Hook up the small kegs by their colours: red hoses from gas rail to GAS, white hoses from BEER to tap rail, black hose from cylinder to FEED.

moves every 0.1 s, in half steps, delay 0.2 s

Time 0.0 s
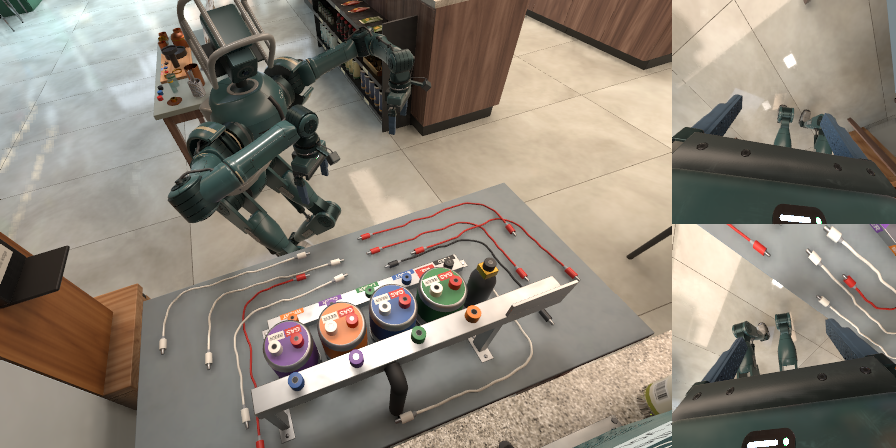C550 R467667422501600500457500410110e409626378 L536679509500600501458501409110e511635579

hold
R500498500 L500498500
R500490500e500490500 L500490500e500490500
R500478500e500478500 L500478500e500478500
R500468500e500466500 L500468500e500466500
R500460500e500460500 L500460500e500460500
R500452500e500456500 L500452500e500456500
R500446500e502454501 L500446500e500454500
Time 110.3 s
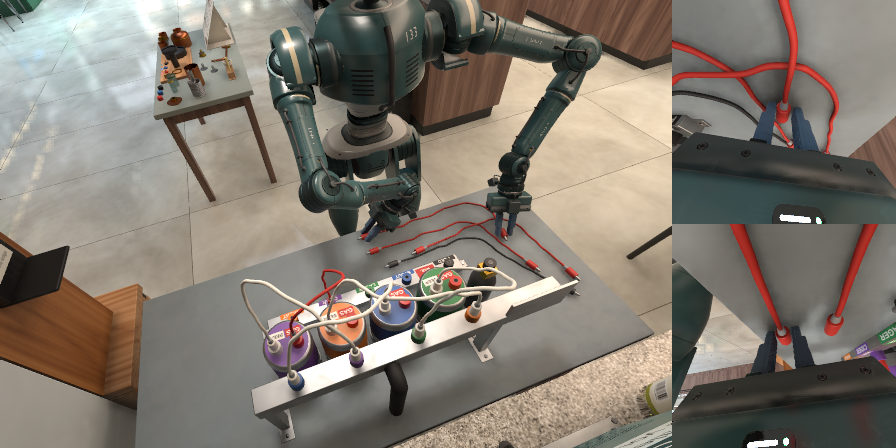C550 R500718414442579481531500405018e476639390 L607718409499590457600500498019e642615472

hold
hold
R499474497 L498478499
R494448492 L490454497500498500500
R475434465502500494500 L463444497504490499500
R455438437504502487500 L432452497512480502500
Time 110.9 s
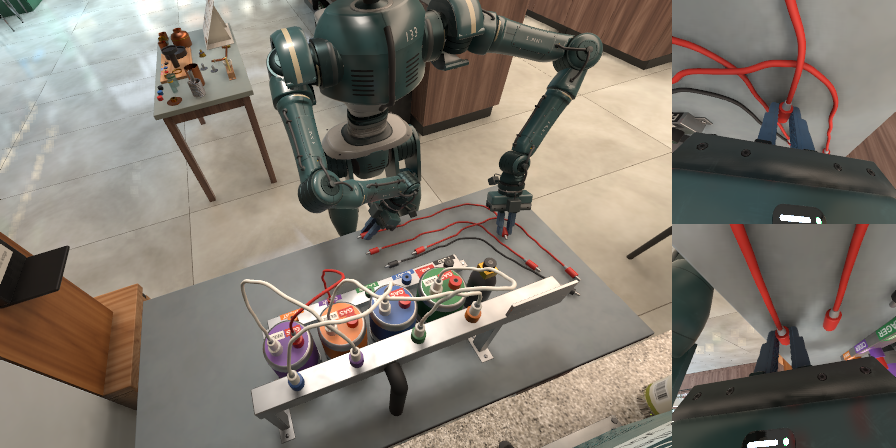C550 R500713413442580481531500405016e475636388 L606714409499590457600500499016e643612473

R443456421512502468500 L408458494518466502500
R443474421517502453500 L399466493524456503500
R450482426519500445500e315424507 L397472493529450507500
R455488431519500445500e327434536 L402476492531446510500
R456490432517502445500e341446559 L402474486530444512500
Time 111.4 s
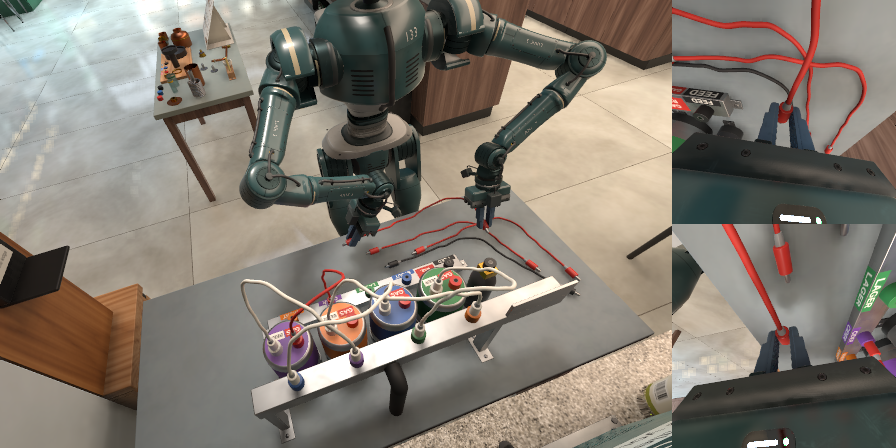C550 R488702397465593490530501405016e448621380 L586704408507595471597501526016e639614460

R456492434517504447500 L399472483527444515500
R457492436516510448500 L396472476526446519500
R461490437514516448500 L396472469522444522500e443516442
R464490441512522449500 L398470464520444523500
R464492441509528451500 L397468459519444527500
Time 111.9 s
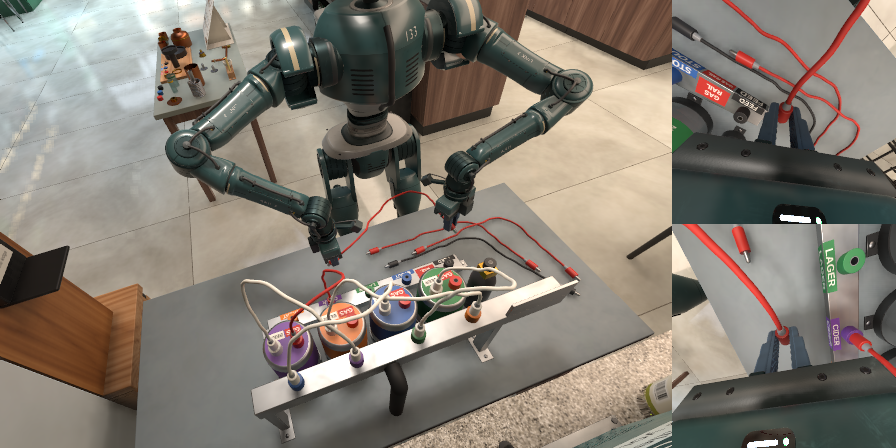C550 R475699378518598506525501403016e405607398 L557696402499600501568500573016e621620435

R466492443507530452500 L399466454516444528500
R469492446504528453500 L404466447512444529500
R470490449502526454500 L407464441509444530500
R471490451499526456500 L410464438505444531500
R471490453498526460500 L414462433503444530500e463514484
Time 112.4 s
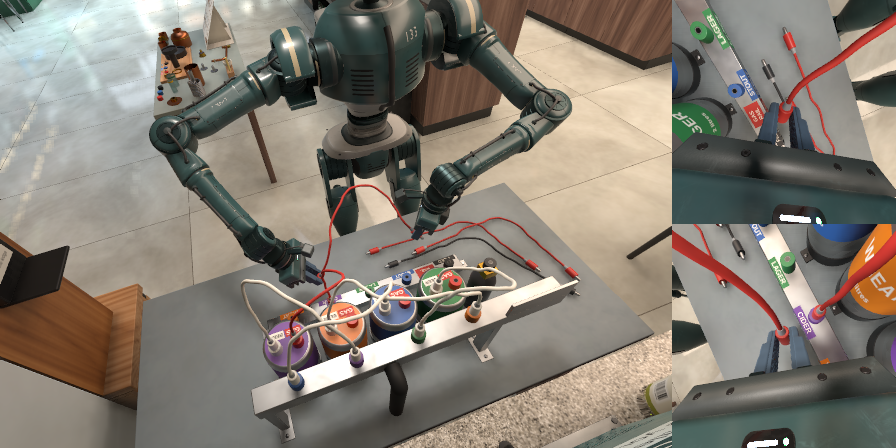C550 R466696363559581500500500400016e396608410 L530687389472596507524500597016e608626427

R473492458496526465500 L418460428501444532500e465510485
R475494461495524475500 L423460423497444530500
R473496464497522484500 L428462421492444531500
R474496469499522491500e493514515 L434460416490444531500
R477498474499522496500e493512517 L441460414487444529500
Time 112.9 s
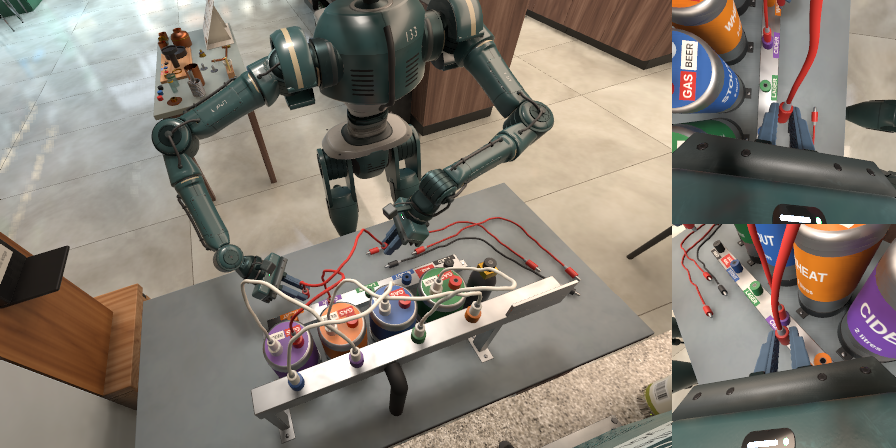C550 R457695351576562483478500402016e394612413 L509677370447584485472500596016e598630423

R478502478499520497500e493506515 L447462414483444526500
R479502479498520499500e494502511 L454462414481444526500
R483502482500520500500e494504511 L461464412478444523500
R484502484500520500500e494502513 L467468412477444520500
R485506487500520500500e496504511 L471470407474446517500
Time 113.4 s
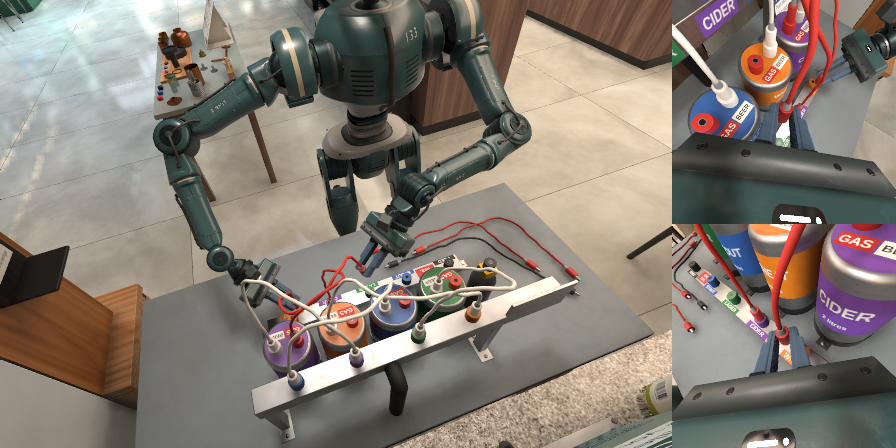C550 R452695345573561468460500408016e392614417 L495667347446565447429499570016e585635421

R487508489500520500500e496506513 L475476406475450513500
R490508493500516500500e496508511 L482492423481462509500
R495510496500510500500e498508506 L493510450488478505500
Re499504502 L500510475493490502500
R500502500
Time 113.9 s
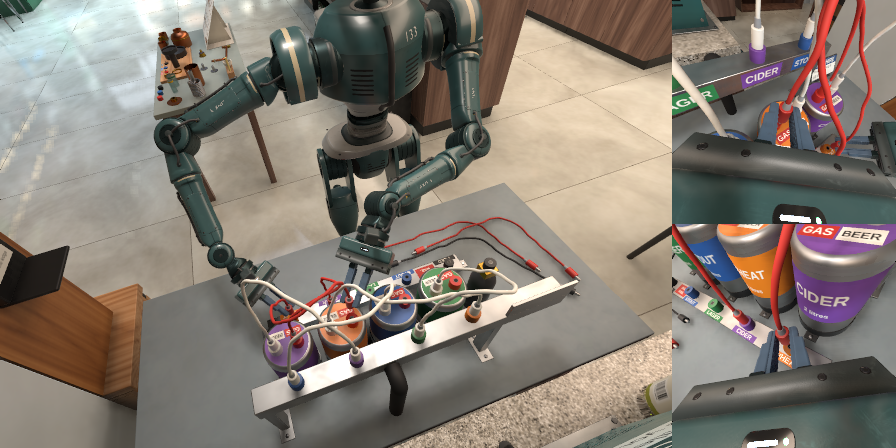C550 R448697343567561457447500415016e391615420 L490663327465548420408499540016e564638422

L500500500
hold
hold
hold
hold
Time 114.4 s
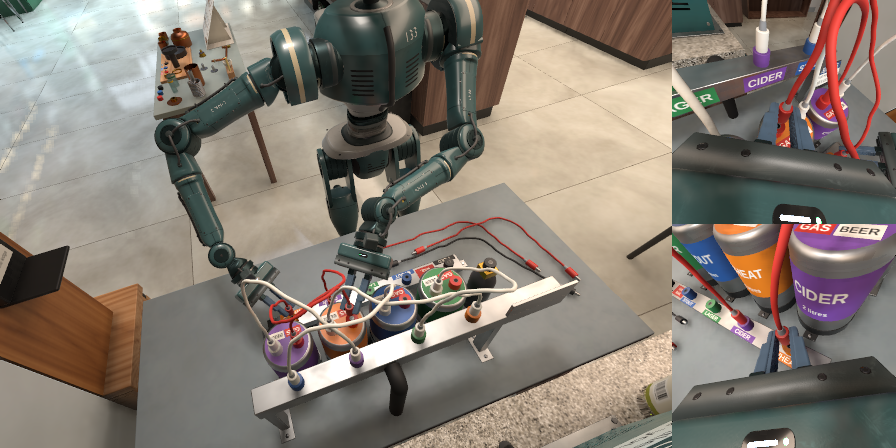C550 R448697343567561457446500416016e391616420 L490664326466547419408500538016e563639422

hold
R501504498 L503504499496500499500
R501508496 L503508499494500500500
R501508498502500501500 L502512501493500502500
R498508499e503514503 L500510500
R498510499 L500510500
R498512499 L500510500
R501510498 L500512500
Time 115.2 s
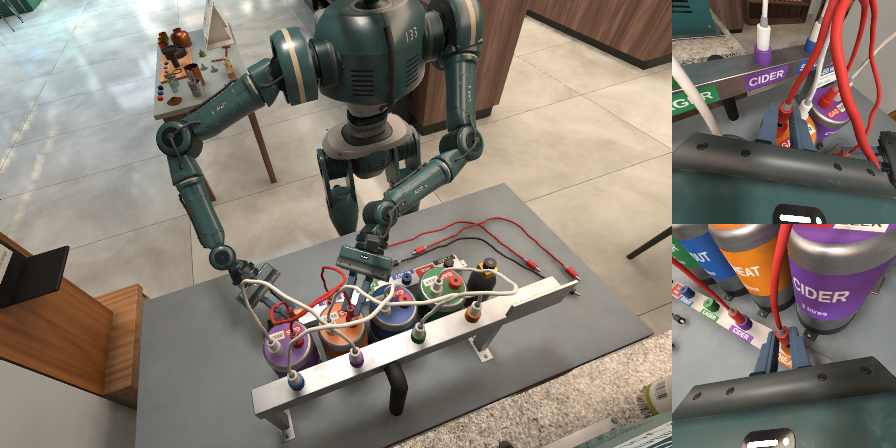C550 R448699342567561458446500416016e392618420 L490666326466544417408501538016e563641423

R500510500 L500510500
R500512500e503516505 L500510500
R500514500e502516507 L502514501
R500520500501500503500e505518504 L503520497503498499500
R499524502e506518502 L506528495505498497500
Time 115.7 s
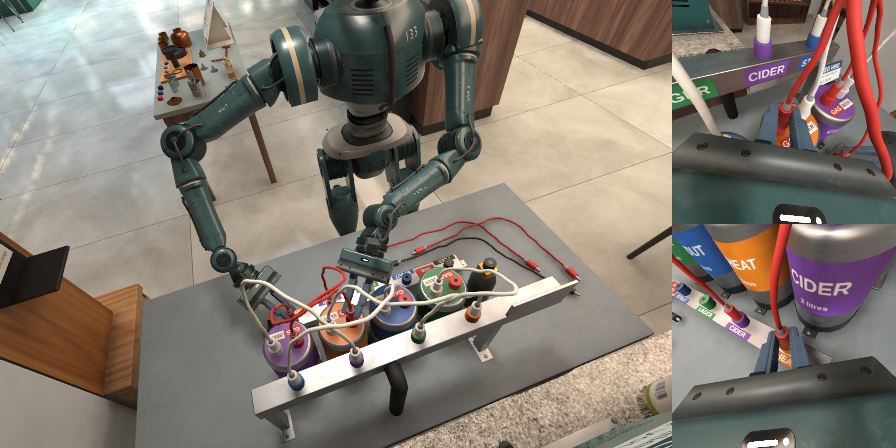C550 R448701342567561458447501416016e393621421 L490668326466543417408501538016e563642424

R501526503503500503500e506518500 L508534494507498498500
R501532504505500504500e507516498 L510540495508496496500
R498538506e509520499 L511548493510496495500
R498542506507498504500e510522501 L513554492512496495500
R498540506e508520500 L515554492
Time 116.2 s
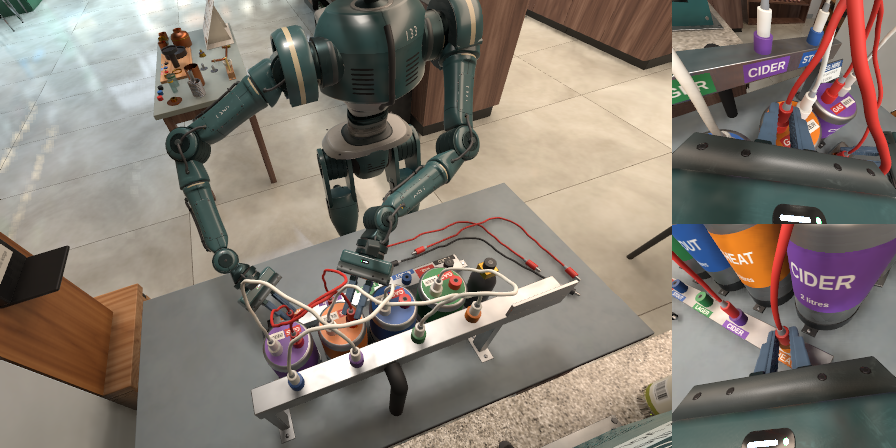C550 R448703342567562458446500416016e394624421 L490670326466544417407501538016e561641424

R498542508e506516500 L515556492512496495500
Re505512497
R498542508508500507500
hold
hold
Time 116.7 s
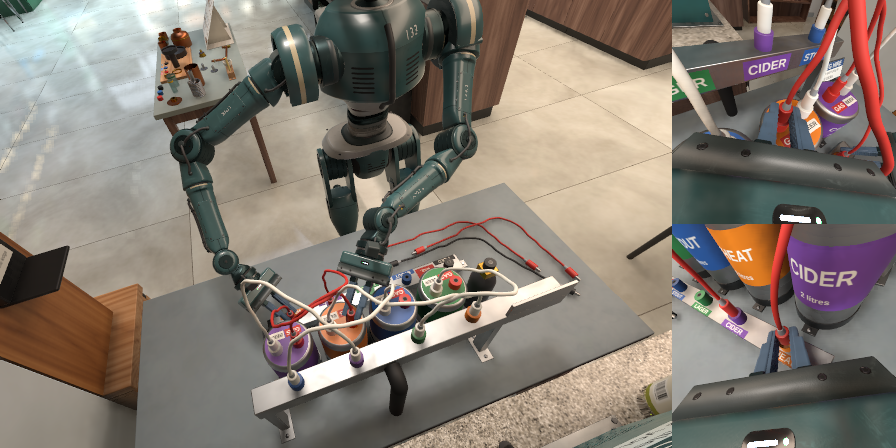C550 R448704342567561458447500415016e394626422 L490671326466544417407500538016e560641424

R499532504507500504500 L510540495508498496500
R499520502506500502500 L508524496503498497500
R500508500502500501500e498504508 L503510499501500498500
R501498498500500500500e497502510 L500496500498500499500
R501496498e499498504 L500494500497500501500
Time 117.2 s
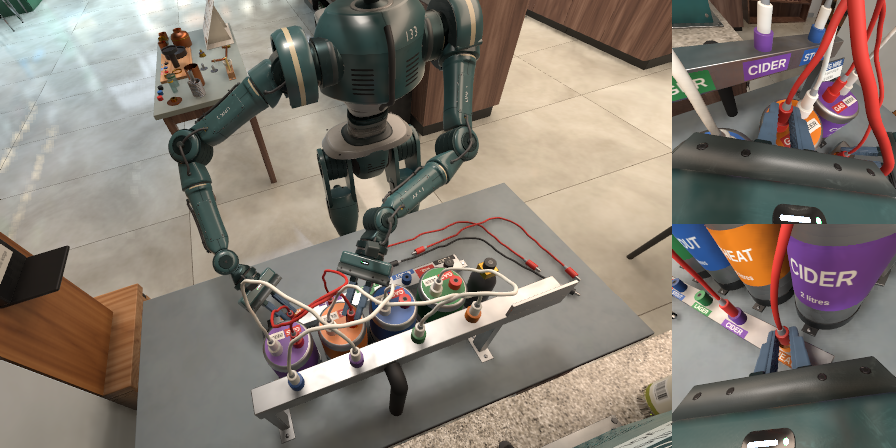C550 R448704342567561458447500415016e393626423 L490671326466544417408500538016e562642424

Re501500503
hold
hold
R503496499498502499514 L500494500497500501514
hold
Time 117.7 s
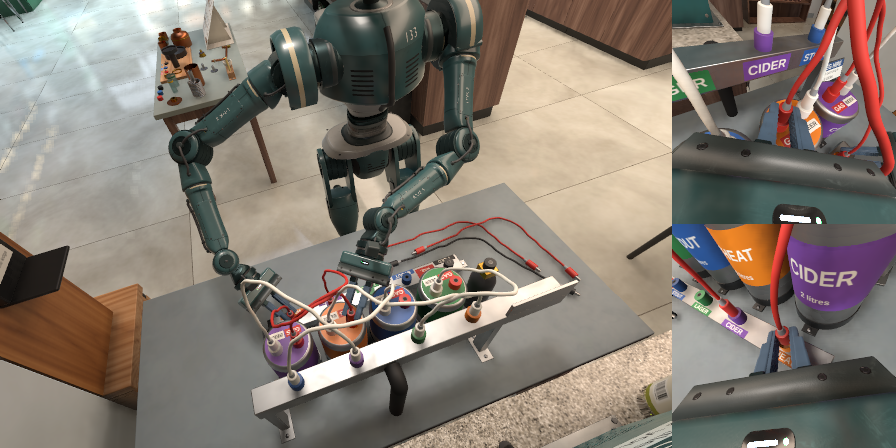C550 R448704342567561458447500415016e393626424 L490671326466544417408500538016e562643425

R501496498 L501500503498500499500
hold
L500504500
hold
hold
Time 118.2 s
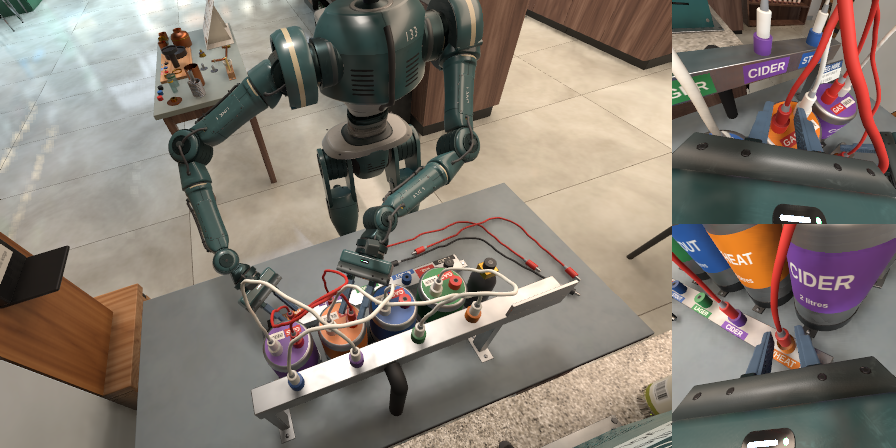C550 R448703342567560457446500416030e393626424 L490670326466543416408501538030e562643425

hold
hold
L500502500
R500502500
L500502500
L500502500
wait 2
R482484511 L509488524
R465468525502498501500e476466522 L520478548504500499500
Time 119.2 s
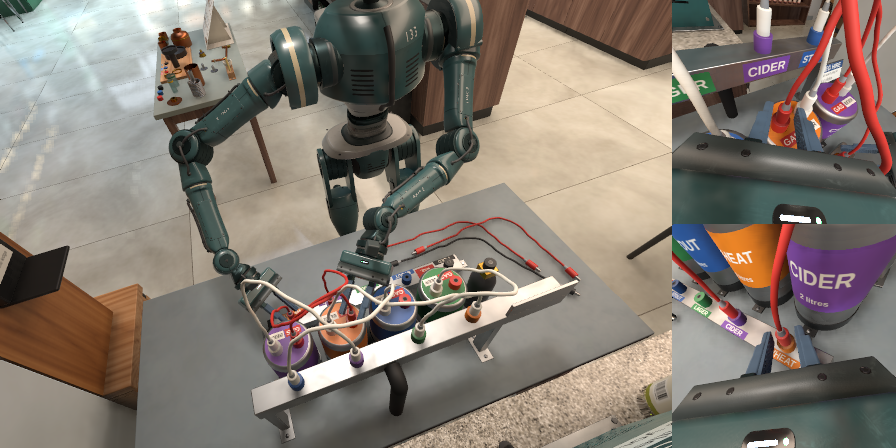C550 R448703342567561457446500416030e393626424 L490671326466543416408501538030e562643425

R466462533505486506500e478458518 L539476577519500493500
R484464537508472513500e484454503 L550486600536498486500
R507466544512462527500 L567504607543492482500
R527468555516458536500 L583524604545482483500e557506514
R542470559512460542500 L596536593542476486500e552510521
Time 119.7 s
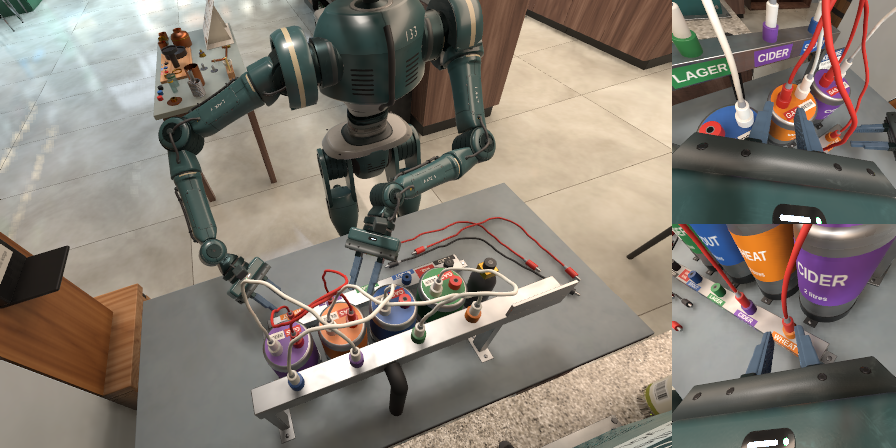C550 R443695349567567469458500409030e389615426 L499666344470558424407500537030e578646428

R553476559510462543503 L608544582540472487504e554516528
R564482556508466540500 L615548568536472492500e558518535
R570486551504468539505 L619548556529472494507e562516543
R577492549501468538500 L622546547520474498500e569514553
R580496546499470535503 L622544538511474499500e573512561
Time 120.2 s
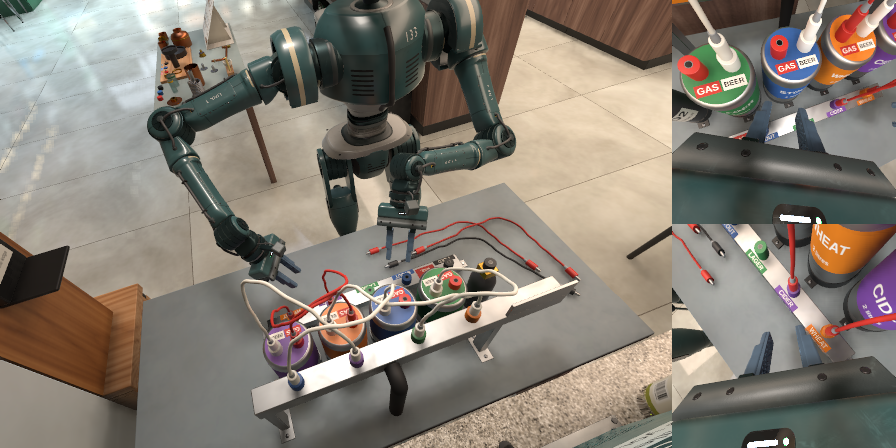C550 R457689365544590496491500400036e390613421 L525676365491583445401500515038e593650436

R585500543497470535500 L625544529504476499500e574508565
R587504542496470534503 L625542523503476499505e571502566
R588508540494472534500 L625540516500478500500e566494565
R590510539492472533503 L628538513500478500503
R593512538490472532500 L629536509500478500500
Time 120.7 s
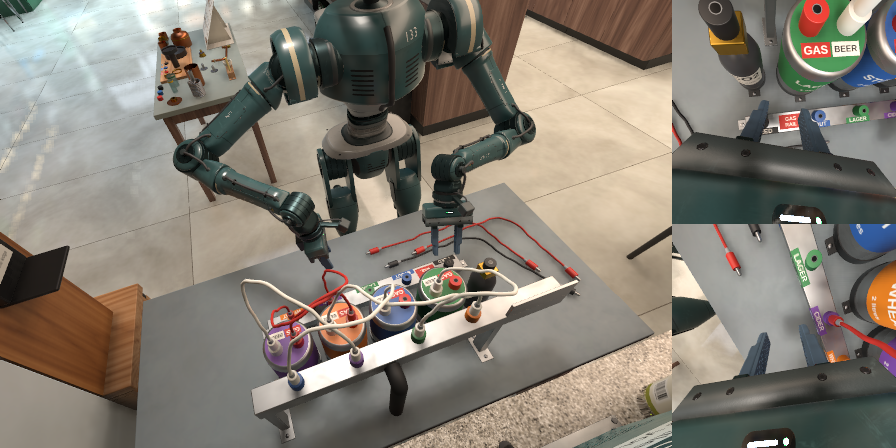C550 R479689377514599502518500402042e407633407 L558687374503587450400500493043e612651453

R592514535490474532503 L628534505500478500500
R594518536490480531500e636536453 L627534502500480500500
R596522534488486530500e640508450 L626532500500480500500
R597526533487490529500e650488451 L629532497501480498500
R595526530487494529500e657476461 L630532493501482498500
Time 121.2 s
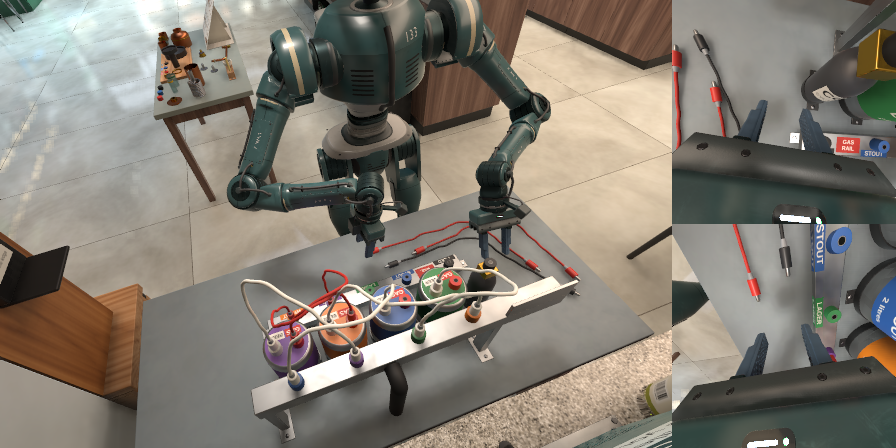C550 R501692385487599495537500407048e434644396 L588695376512586451403500476046e623648465

R595530530487498527500e659470481 L626530492500484500500
R595534530488500526500e661466500 L627528490500488500500
R594540528491500520500e651470520 L621528488500492500500
R588542526493500515500e627488542 L611526487
R567540519495500509500 L583522489
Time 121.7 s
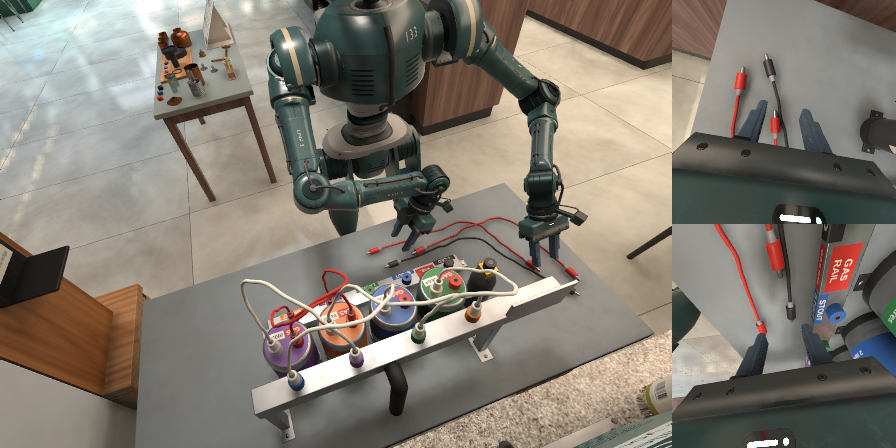C550 R529701394460590482541500409048e483636390 L625705374519587454408500461046e630641471

R544534514 L550518493
R521522507 L523510495
hold
hold
hold
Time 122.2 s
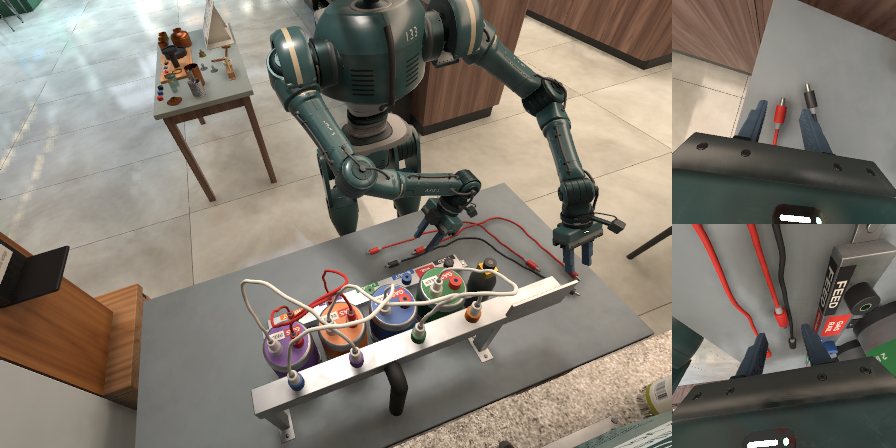C550 R542709397454587480541500409048e497638399 L641709371520587454408500460046e630640469

L499502502
hold
L499502502
hold
hold
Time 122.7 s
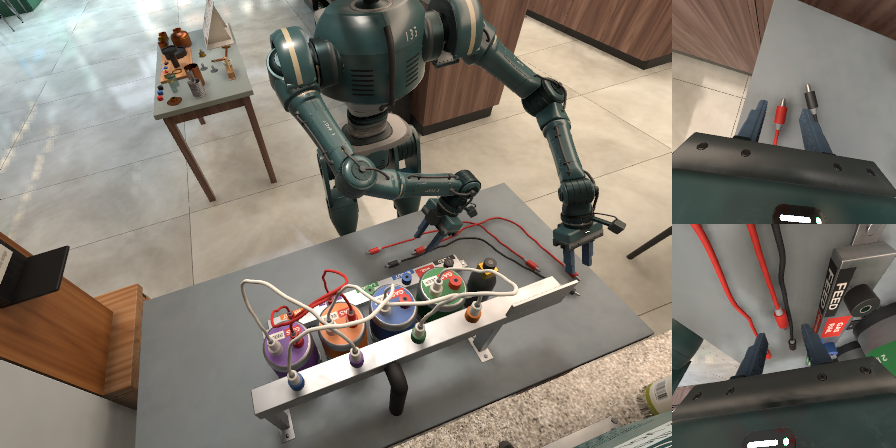C550 R542709397455587480541500409048e496638398 L641709372520587454408500460046e630641469

hold
R498506499500500500493
R496512499500500500482
R494518498
R494522498500500500493
R496526499
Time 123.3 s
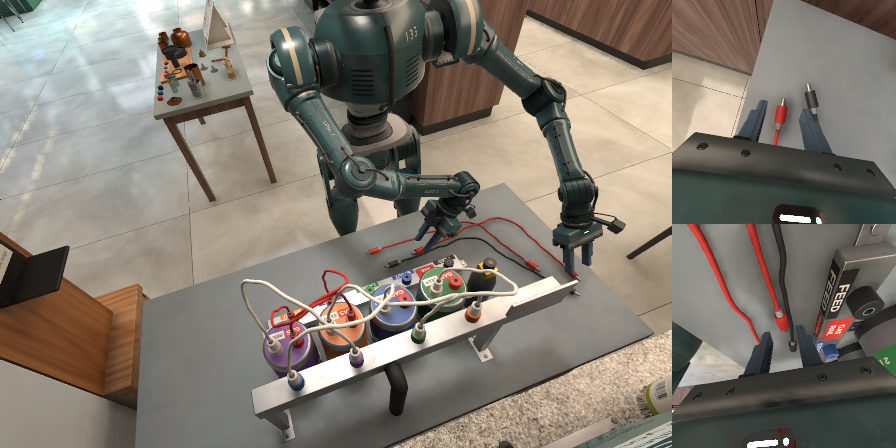C550 R541711397455587480541500409030e496638399 L641709372520587454408500460046e630641469

R498526499 L500500500500500500493
R495516509 L499506502500498500500
R493506517 L499514504500498500487
R493502517 L498524506
R494502513 L496530505
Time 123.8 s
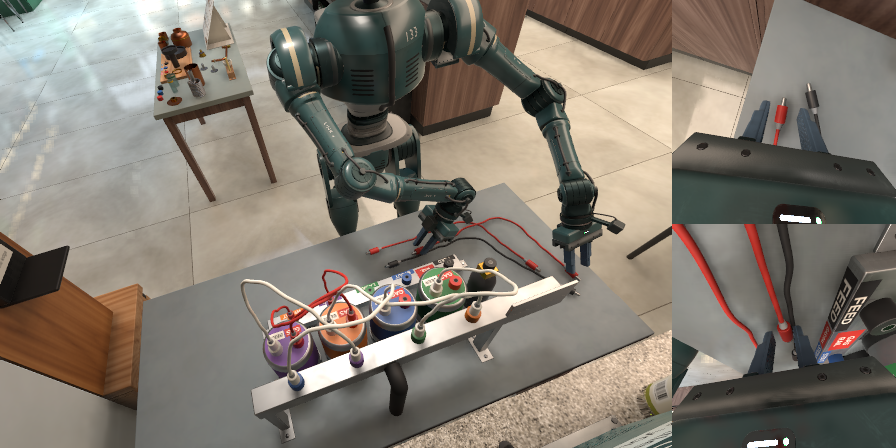C550 R540716398455587480541500409026e496641401 L641710372520587454409500460035e630641469

R497508510 L497534503
R499512504 L499532502
R500510500 L500520500
hold
hold
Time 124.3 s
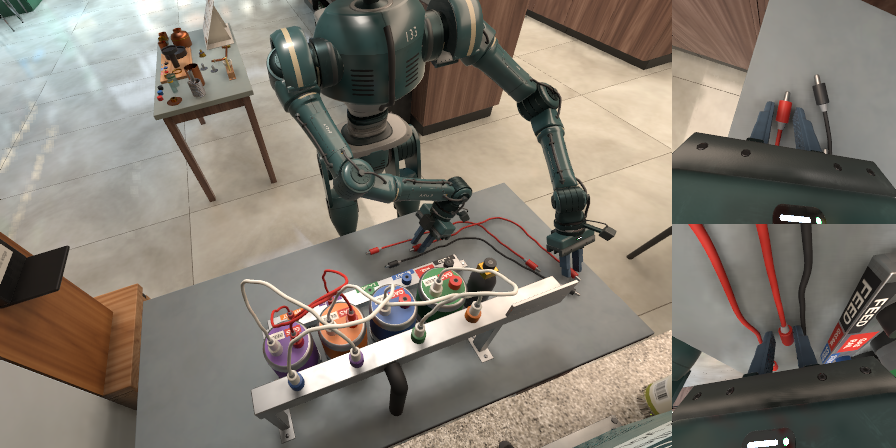C550 R539718401455587480541500409026e495642401 L641718373520587455409500460028e627644468

R500500500500500500474 L500500500498498499472
hold
L500502500500500500500
hold
hold
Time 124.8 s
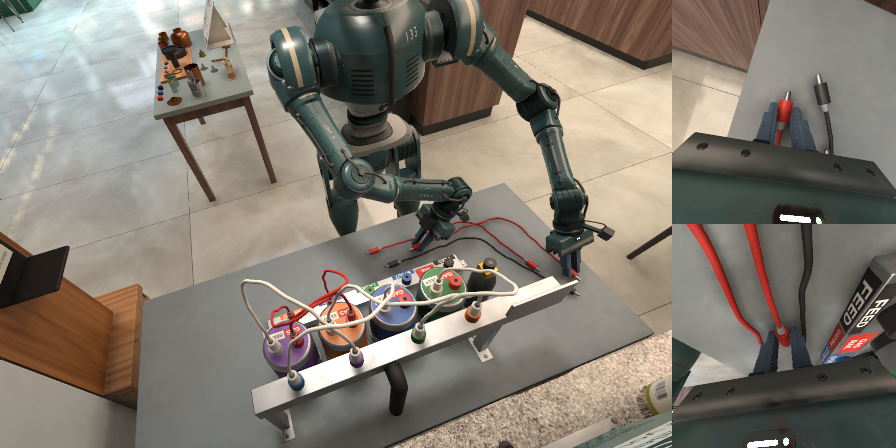C550 R539718401455587479541500409017e495642401 L641718373521586454409500459017e627644469

hold
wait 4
R501476498 L497476501
R498454493501502498500 L489448507502498501500
R493444481505508491500 L469424519505488504500e527472521
R489446469508516482500 L443418534511480506500
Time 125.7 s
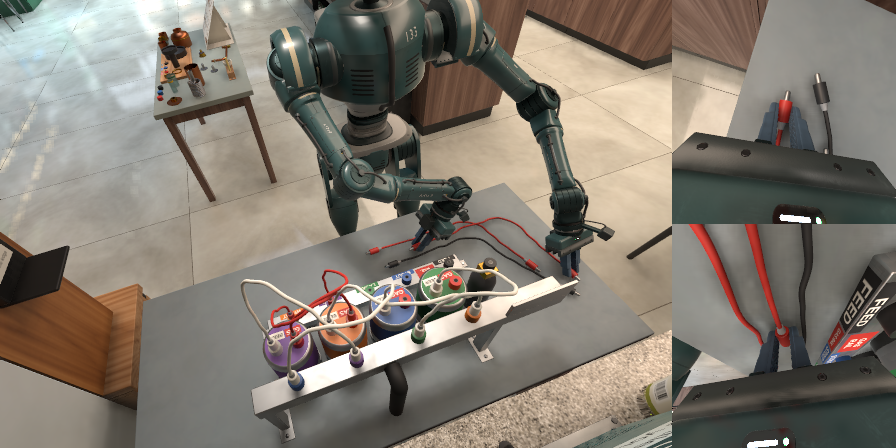C550 R539716400455587480541500409016e495642401 L640717373521587454409500459016e627644469

R487448460511526472500e428474448 L426416542518468510500
R488450458511532466500 L419418546526460517500
R487448454511536459500 L411422543530454524500
R488448450507538456500 L403426543533452529500
R488448444506540456500 L396432538530452532500
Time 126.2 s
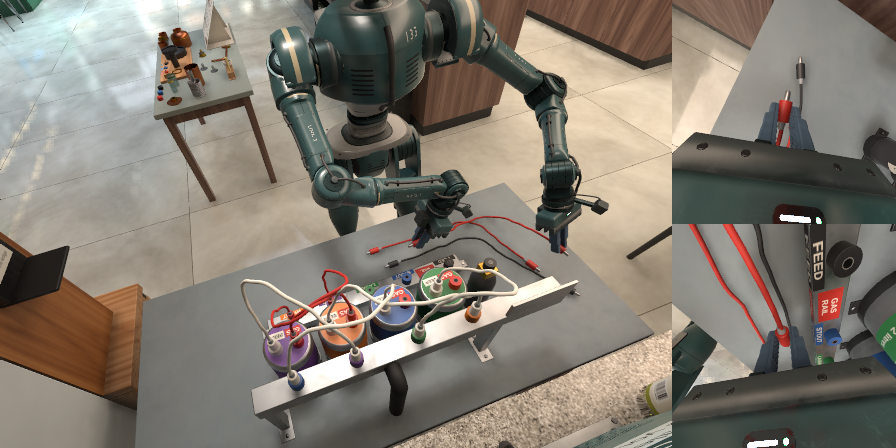C550 R536701392474596494522500402016e474635387 L623694383522594473422500437016e631639469

R488448444502540454500 L389438532527452534500e474510450
R487448441498540453500 L385446525526452538500e484494451
R486448437494540452500 L379450518523452541500e495476455
R486448433492540453500 L377460512518452541500e494484467
R486448431487542454500 L375470505514452542500e476512476
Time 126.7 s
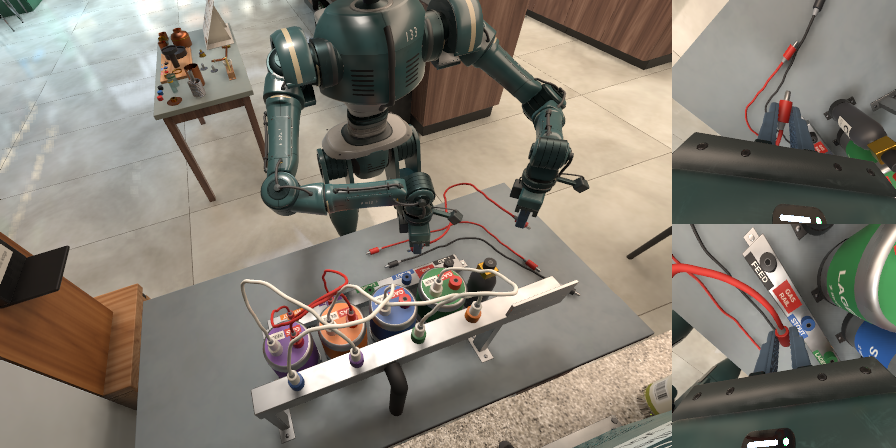C550 R533688378511599498489499401016e453634385 L598679391501600499452499412016e627640459

R485450428485542455500 L374484494511452545500e462536486
R482452429482540457500 L377496484507452544500e458548495
R482454431479540460500 L384508476503452545500
R481458433477538461500 L386518468499452544500e446566519
R481462435473538464500 L395530461493452542500e438570531
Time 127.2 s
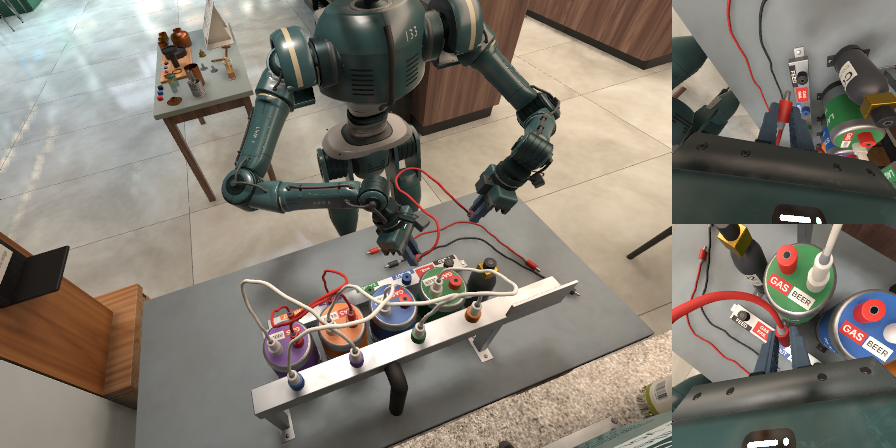C550 R528673358548583473450500413016e428634392 L563673390459591501499500400016e618646454

R479468441472536468500 L406540453489452541500
R481472446474534475500 L416548448485452541500
R482478450477530480500 L423554444483454541500
R483486455482526484500 L432562443480460536500
R480494462487522489500 L440570443480468529500
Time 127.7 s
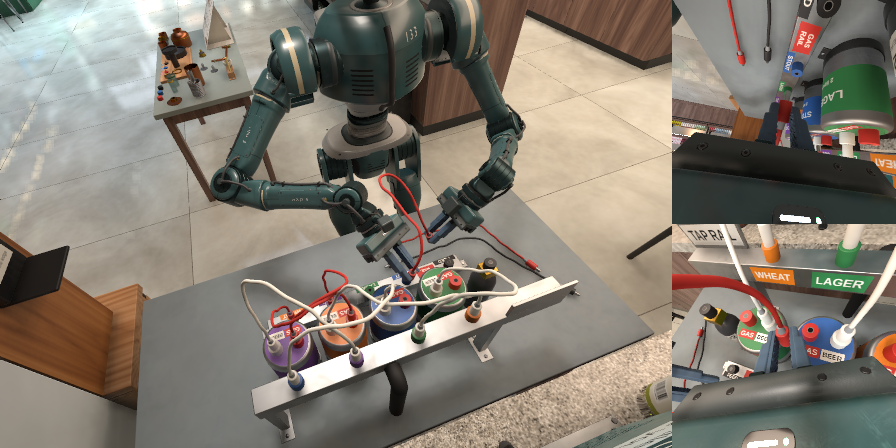C550 R523663342554558439425500433016e422640400 L537682379433568470541500409016e600663463

R488500473493514496500 L459562456486480519500
R494506486496508499500 L477548472493490508500
R498508493 L490528486
hold
L500500500498500499500
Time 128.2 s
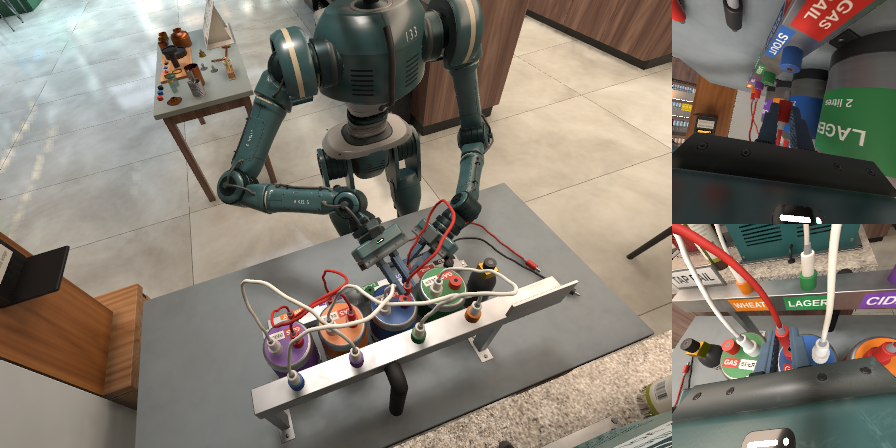C550 R519663335548549427417500445016e423644402 L525697368429550450558501419016e587669467

hold
hold
L500500500
hold
hold
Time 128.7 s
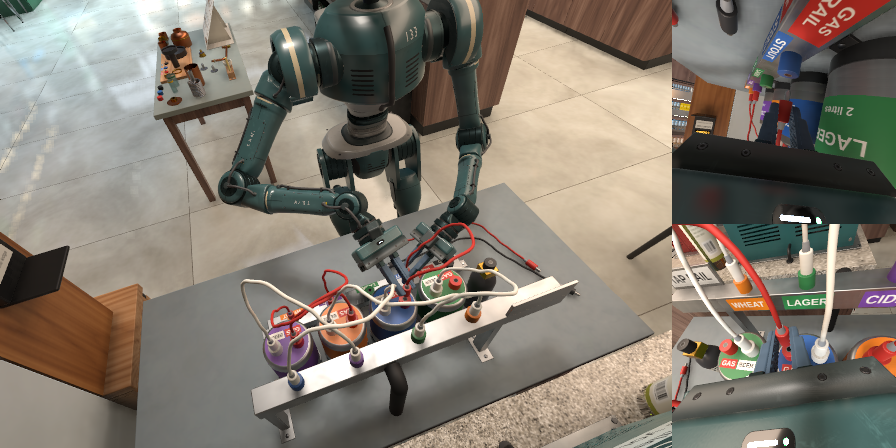C550 R519663335548549427417500445016e423644402 L525697367429550449558500419016e587669467

L501498498
hold
hold
hold
hold
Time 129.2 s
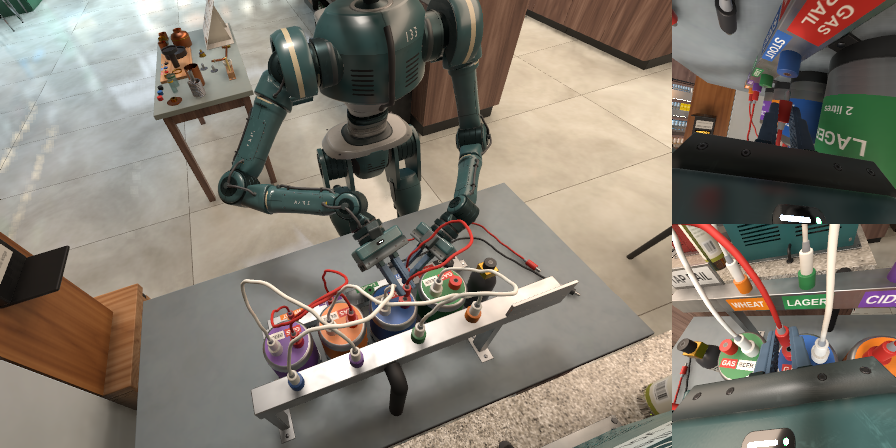C550 R519663335548549427417500445016e423644402 L525697367429550449558500419016e587669467

R500502500 L503504509
R498506499 L509508518
R497508501 L511512518
R497506501 L508512513499500502500
R500506500 L503510505
R501508498 L500510500
R500512500 L498510499
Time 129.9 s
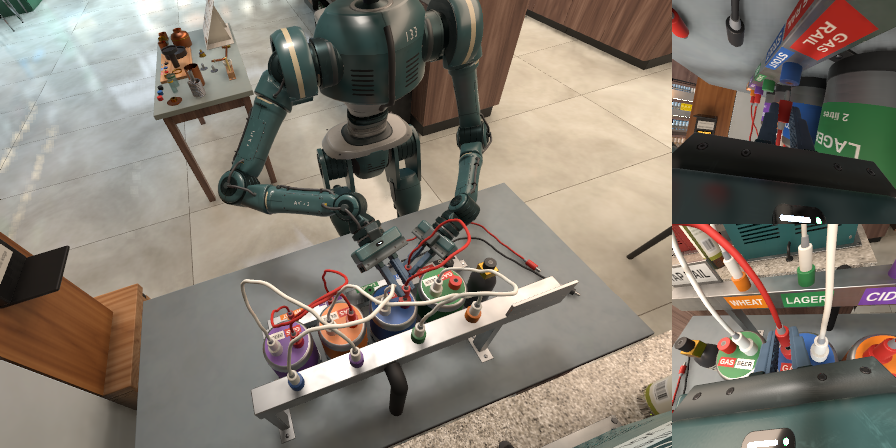C550 R519665335548549427417500444016e423644403 L527699371429549449558500419016e588670470

R500512500 L498512499
R500512500 L498512499
R500514500503500499500 L500514500501500498500
R497520501504502501500 L501518503503500497500
R497528501505502504500 L503526503
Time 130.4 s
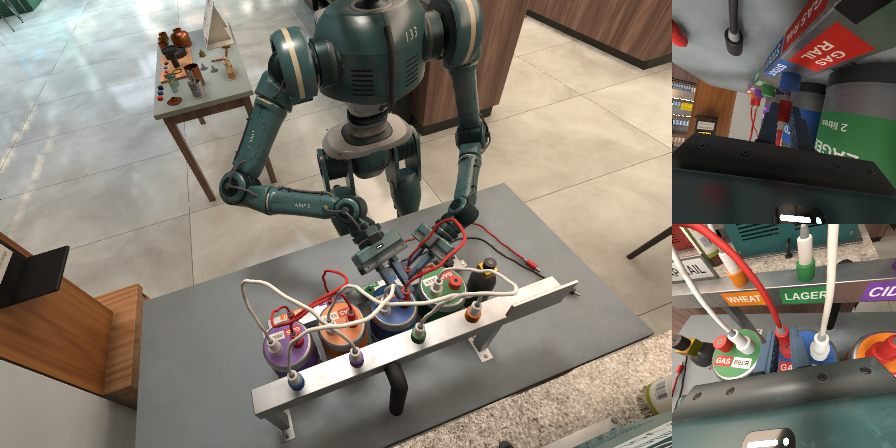C550 R519667335549549427417500444016e423645404 L526702370429549449558500419016e587670470

R497536501507502504500 L505532506506500495500
R496544501509500505500 L505538506508500494500
R494546500511500506500 L506542508509502492500
R494556500514502509500 L506550508511502493500
R494558500e504500495 L506552508
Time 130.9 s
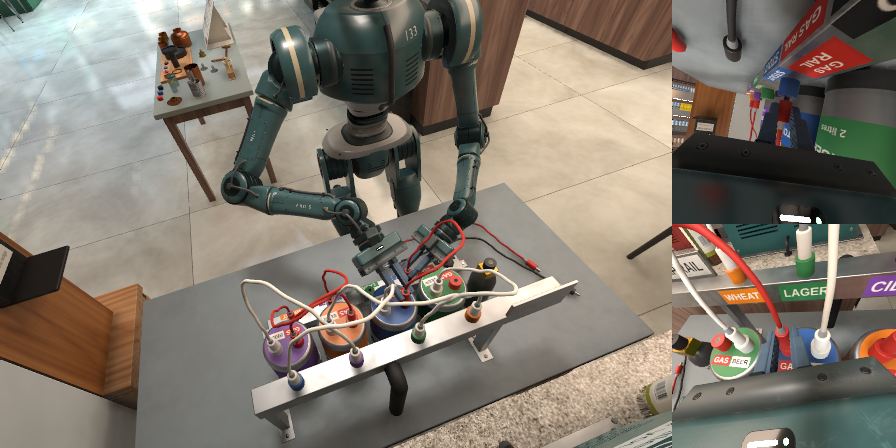C550 R519669335549548427417500445016e424646404 L526704370429549449559500419016e587670470

R494560500 L508554509514500490500
R494560500
L507546511511502491500
hold
hold
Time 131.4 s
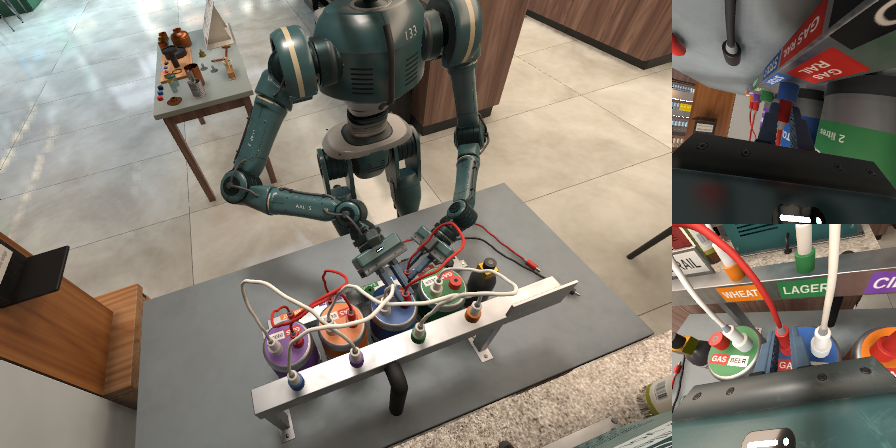C550 R519670335548549427417500445016e424646404 L526705370429549449559500419016e586670469

R496538501511502506500 L506534508506502494500
R498524499507500504500 L503520505503502497500
R498508499503500503500 L501508503501500498500e507498504
R500496500500500500500 L500496500498500499500
R500494500 L500494500
hold
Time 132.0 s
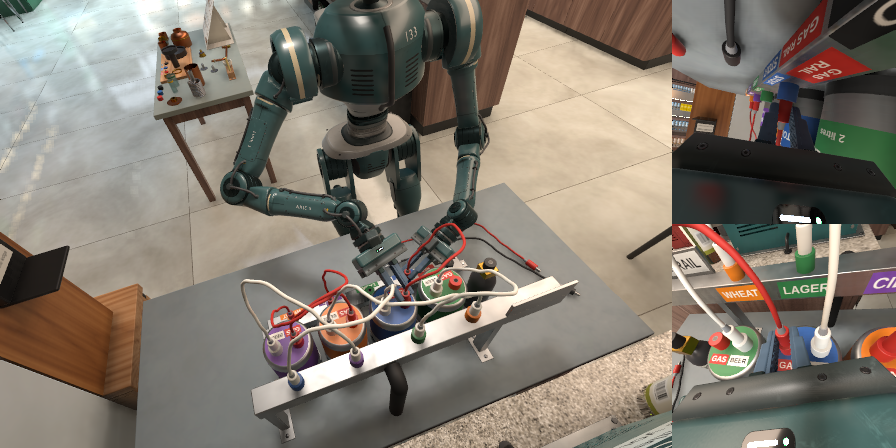C550 R519670335548549427417500445016e424646404 L526705370429549449558500419016e587670470

hold
R500492500498500499514 L500494500499500502514
hold
R499500502
R500506500502500501500
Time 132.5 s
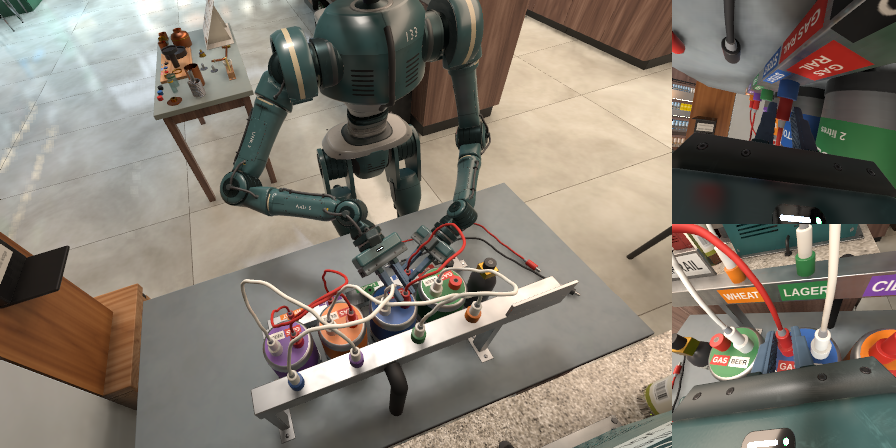C550 R519668335548548427417500445030e423645404 L526704370429548449558500419030e588670470

hold
hold
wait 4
L502502501
hold
hold
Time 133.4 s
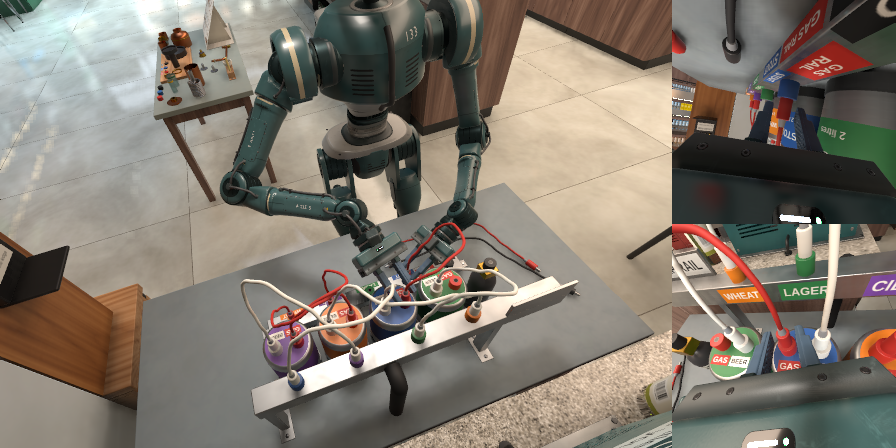C550 R519669335548549427417500445030e424645404 L526704370429549449558500419030e588670470

hold
R487488521 L517488514
R474478542502498501500 L539476529501502498500
R476488562512490508500 L560472542506514487500
R487510574522478517500 L571478548514528477500
